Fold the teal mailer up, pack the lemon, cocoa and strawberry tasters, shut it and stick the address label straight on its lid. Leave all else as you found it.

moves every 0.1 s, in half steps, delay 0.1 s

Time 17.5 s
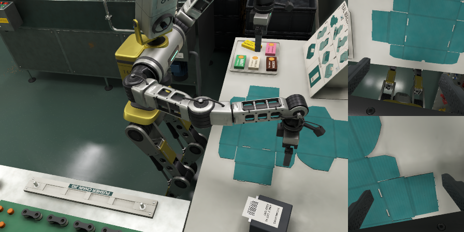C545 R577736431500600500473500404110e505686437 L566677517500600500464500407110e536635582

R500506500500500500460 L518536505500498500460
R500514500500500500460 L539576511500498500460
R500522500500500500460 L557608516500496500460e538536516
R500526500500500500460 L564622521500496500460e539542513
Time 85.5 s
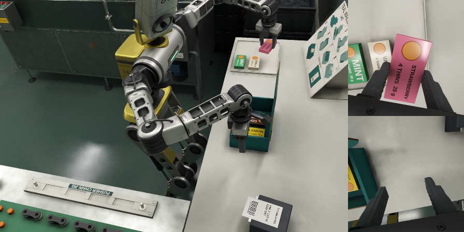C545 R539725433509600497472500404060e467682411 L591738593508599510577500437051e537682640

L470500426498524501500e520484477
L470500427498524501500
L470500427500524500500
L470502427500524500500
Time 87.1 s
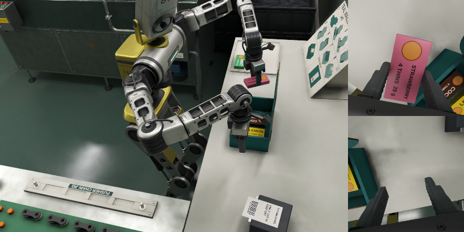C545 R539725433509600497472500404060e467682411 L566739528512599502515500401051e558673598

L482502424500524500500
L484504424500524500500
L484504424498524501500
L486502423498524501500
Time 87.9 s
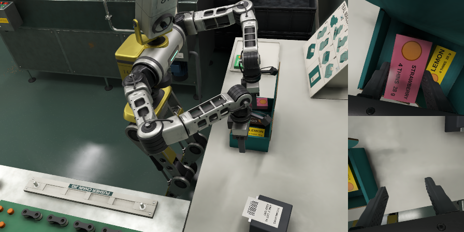C545 R539725433509600497472500404060e467682411 L560740496511599498480500402051e557676566

L494502464498510499500
hold
hold
hold
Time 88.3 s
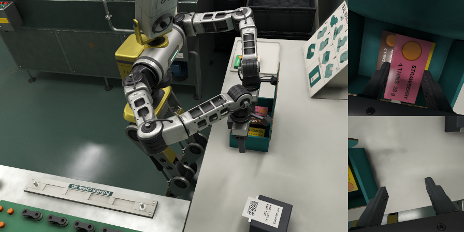C545 R539725433509600497473500404060e467682411 L558741489511599497473500404051e556677562

L500526500
L500554500
L500570500
L500570500e501532489
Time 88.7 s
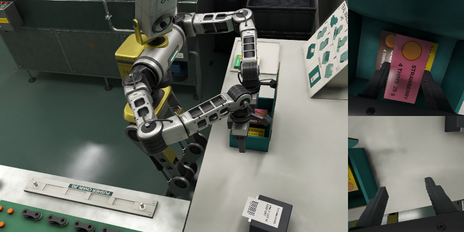C545 R539725433509600497472500404060e467682411 L558748489511599497473500404051e556682561

L500556500e500522492
L500536500
L500518500
hold
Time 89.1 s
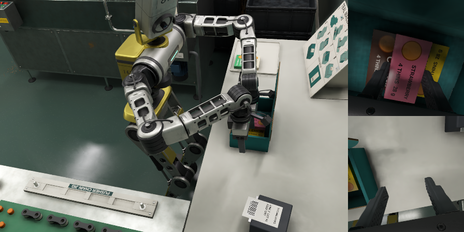C545 R539725433509600497472500404060e467682411 L558759489512599497473500404051e556686560

hold
R510476518499500498460 L500498500500500500513
R522448537499500498460 L500494500
R531426555499500498460 L501470502
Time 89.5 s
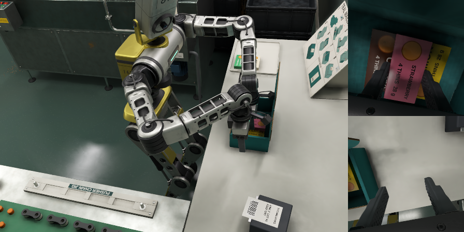C545 R541719437510599497473500404019e470680413 L558759488512599497473500404064e556685560

R534414565499500498481 L497444505
R534408567499500496500 L490418522
R537408568 L486406544499500502500
R539412570499498496500e549436554 L500430579496500507500
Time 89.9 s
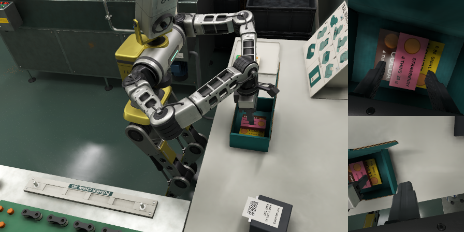C545 R549700451512599496472500404000e483670421 L556742493511599496473499404064e557677567

R543420569e543432560 L518466609493502511500
R550436571499500496500e548448565 L528484623491502513500
R556456569499500496500e553466568 L530486623491500513500
R559478564500500494500 L532486622493500512500
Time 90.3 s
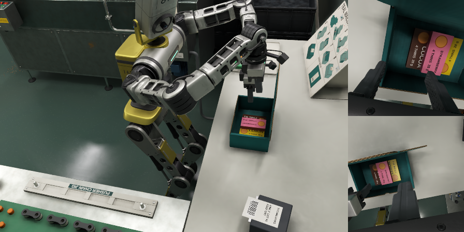C545 R558686465514599496473500404000e494658435 L561737515504599490473492404064e559676596

R559492560 L537480616491502511500
R561500557499500496500 L552466599487502512500
R558508554498500494500 L567452578483500511500
R548522542 L570446552481500508500e476498547
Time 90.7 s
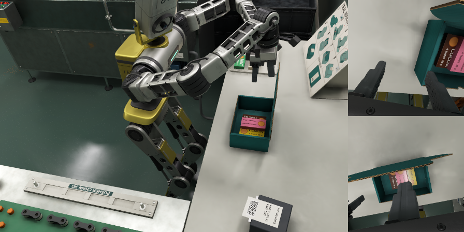C545 R571685478517598495473500404000e504657449 L570731538495598481473480406064e552679620

R535528527 L559452530485500505500
R519520513499500498500 L535472513490500503500
R506508505 L511492503
hold
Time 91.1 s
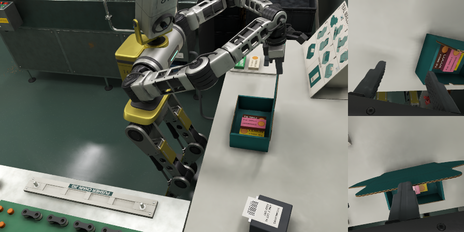C545 R577689483519598495473500404000e507659454 L581722544492595471474470408064e550679623

L499500498
R500502500 L500500500502500499460
R499512498 L500500500500500500460
R499522496 L500500500500500500460
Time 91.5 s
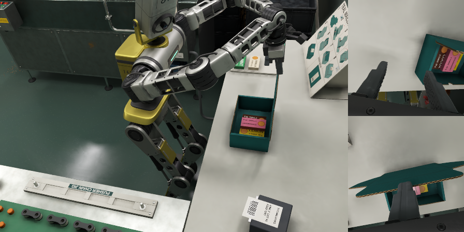C545 R577690483519598495473500404000e507660453 L581722544492596472474470408028e551679622

R499520498 L500500500500500500476
R496516501
R487518504
R479524506e490502480
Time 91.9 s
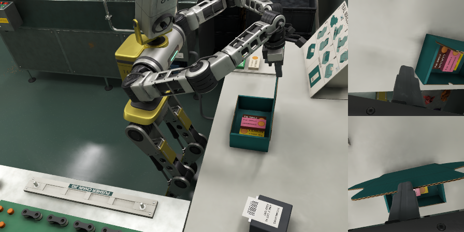C545 R576692483520598494473500404000e506661450 L580722544492595471474470408000e551679623

R475526507
R469530509
R464534511
R458538512
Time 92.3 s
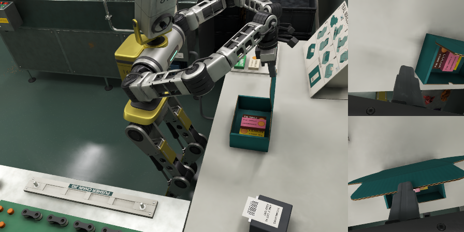C545 R569693485521598494473500404000e503660445 L580722544492595471474470408000e550679623

R460544512
R465546510
R471546509
R475546507
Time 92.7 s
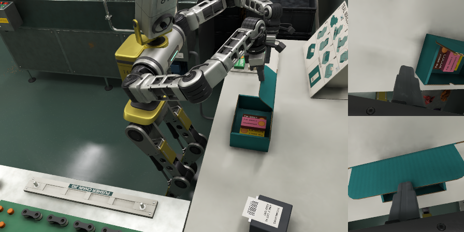C545 R561700488520598494473500404000e501663440 L581722544492595471474470408000e550679623

R481546506e494512485
R481546506
R465540510
R446538514
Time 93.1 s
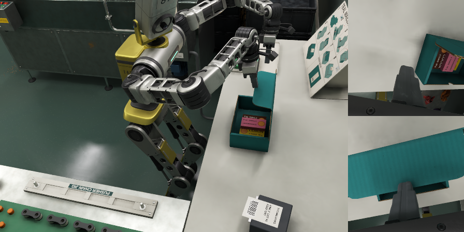C545 R556709489519598495473500404000e499666437 L581722544492595471474470408000e550679623

R436542517
R434550517
R439558518
R446564516
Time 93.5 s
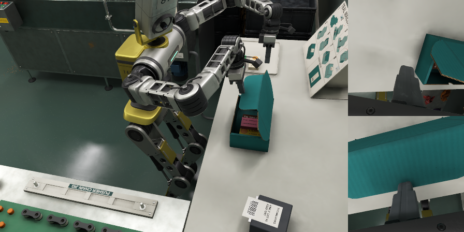C545 R541721493520598494473500404000e497669432 L581722544492595471474470408000e551679622

R456568513e499518490
R463568509
R473562508
R480546504
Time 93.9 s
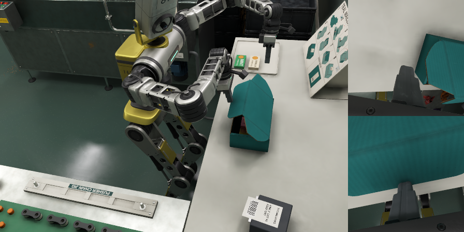C545 R532735496519598495473500404000e497674431 L581722544492595471474470408000e551679622

R475500501
R466460489
R464454442507500502500
R470466392514498504500
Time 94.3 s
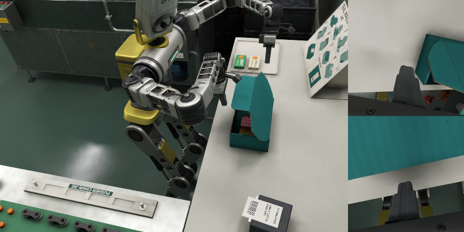C545 R526730491519598496473502404000e490673425 L581722544492595471474470408000e550679623

R475480366516498506500
R482486361517498508500
R505486367517498508500e384528461
R530488376517498508500e430518481 L501500498
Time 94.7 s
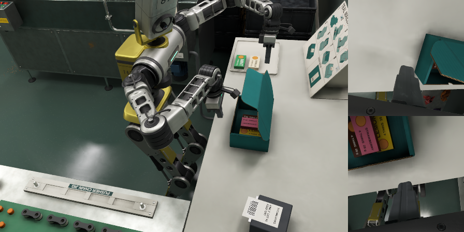C545 R523726462514598510474513404000e460681410 L581722544492595471474470408000e550679623

R557488398516498506500e486510496 L499500488
R577490415516500506500e528506504 L496502478
R587490428514500504500e553498511 L495502475
R589492440512500505500 L494502473
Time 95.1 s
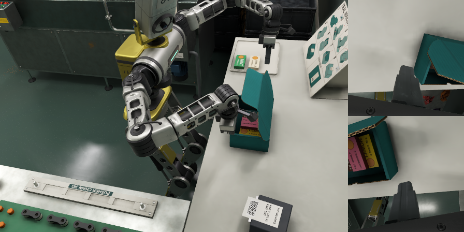C545 R535724444510597522474524406000e463682410 L580722541492595471474470408000e552678620

R580492468509500503500 L492500473
R565494495507500502500 L493500475
R539496505 L495500485
hold
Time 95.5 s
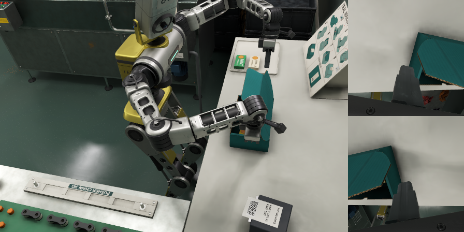C545 R550723438508595529474530408000e476682415 L578722535492596472474470408000e553678616

hold
R501500502
hold
L500500500
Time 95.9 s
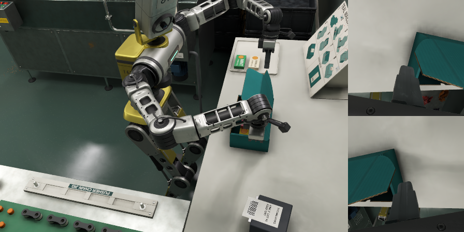C545 R551723438508596528474529408000e476682415 L578722535492595471474470408000e553678616

R506500507 L502500493
R514500519 L504498480
R517500522 L505500475
R509500516 L501500483
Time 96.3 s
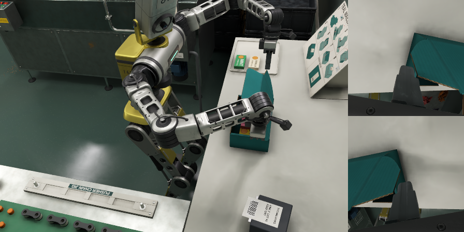C545 R553722441508596528474529408000e478682416 L579722532492595471474470408000e555677613

R501500512 L495500491
R495500510 L490500495
R490502509503500503500 L487502498501500502500
R489504512504500505500 L484504496501500504500
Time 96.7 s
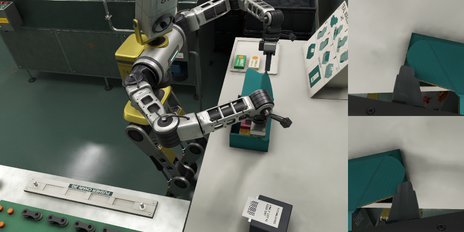C545 R552723442507596528473529408000e478682416 L578723531492596472474471408000e555677613

R484508515504498507500 L478506496500500508500
R477510519505498509500 L468510497501502512500
R473512523505500511500 L463510496501502512500
R473510527506500513500e500498500 L462510490502500514500
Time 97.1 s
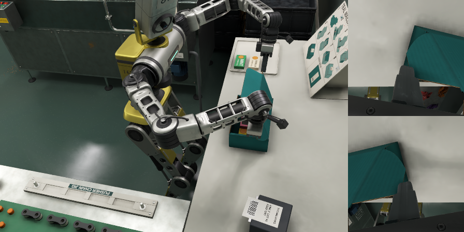C545 R547725446500595530471529409000e477683415 L571725531484595475476471407000e555678613

R474510531505498515500 L463510486503500516500
R477510536505500517500 L461510482503500518500e507500481
R483508541507500517500 L464508475503500518500e508498477
R488506545506500515500 L468506468503500516500e510500470
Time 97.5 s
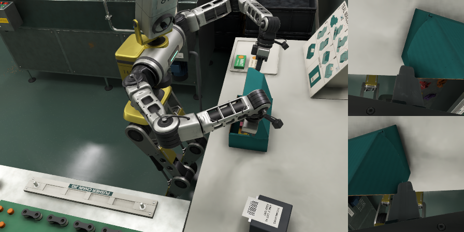C545 R543726453489594534468529410000e479682416 L564726527473593477480471406000e556678609

R497506545503500512500 L474506462501500512500
R508504541 L484504461
R515502535 L494502464
R513502530502500499500 L497502468
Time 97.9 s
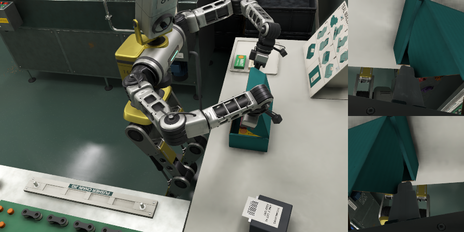C545 R544727461485593534467528410000e484682419 L561727519469592478481471406000e558679602

R506512521501500496500 L495512476498500494500
R501530512498500486500 L495530489496500487500
R497544505494500481500 L495544497494500481500
R497552503494500479500 L496550501494500479500
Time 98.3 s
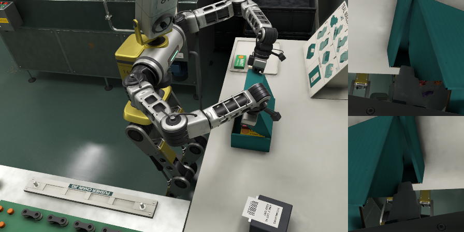C545 R544734464495595532470529409000e482685418 L560734517479595475478471407000e559680601

R496552501492500479500 L494552502496500478500
R491548498490500480500e471506486 L493548504498500478500
R483538491483500486500e478498490 L490540515509502481500e499492502
R474526476473500500500 L491528534523500485500e500478492
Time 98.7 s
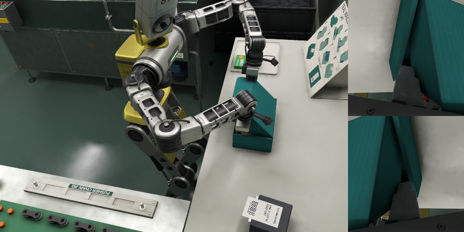C545 R542743463506597524473525407000e476687414 L558743519492597477474475407000e558681603

R470526469469500507500 L492522542530500489500
R471532473471500509500 L490532538531500491500
R476542482479500506500 L489540526521500494500
R481550493 L487548514510500499500
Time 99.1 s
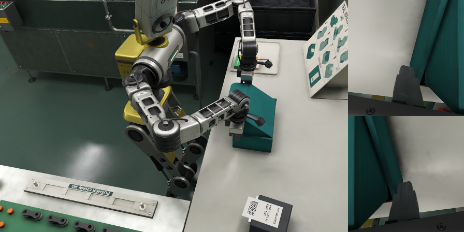C545 R536751458502600503473504404000e477686415 L556751527500600497472497404000e559679599

R488542501 L489540505
R494520502 L494520500
L498504501
hold
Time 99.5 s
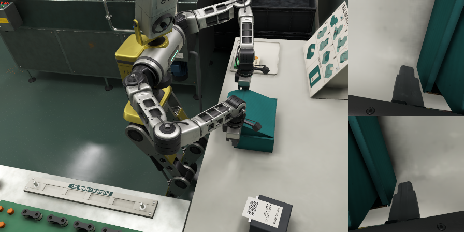C545 R535755458501600503472503404000e476689414 L554755527499600497472497404000e560681599

hold
R510480485508498500540 L517474508490498503500
R518456468516498497540 L537446518483496505500
R506430457513498494540 L565432537488492503500
R486412454504498493540 L587436547500484500500
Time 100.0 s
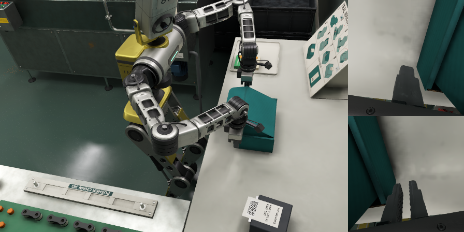C545 R537748454503599510474511404040e471687412 L560747530497599489475489404000e557680608

R470394457498498492530e444462487 L595454524506458500500e496476501
R465384467494500493500e450458492 L591476492509432502500e510478457
R477376486494500493500e475458501 L586488473511420501500e516486435
R495376510496500495500e503454510 L579494464509418502500e515492425
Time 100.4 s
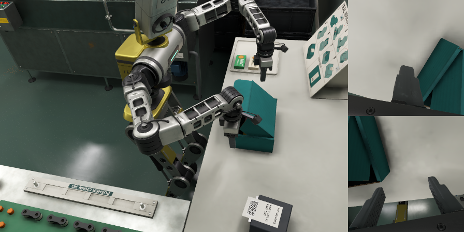C545 R530721445509599508475510404070e461679411 L582738532500600494519494402000e558676603

R512394549494500495500 L563502444507418502500
R524422581494502495500 L545508420506418500500
R533466603493502498500 L520516390504418501500
R538500616491500498500 L499522369502422499500
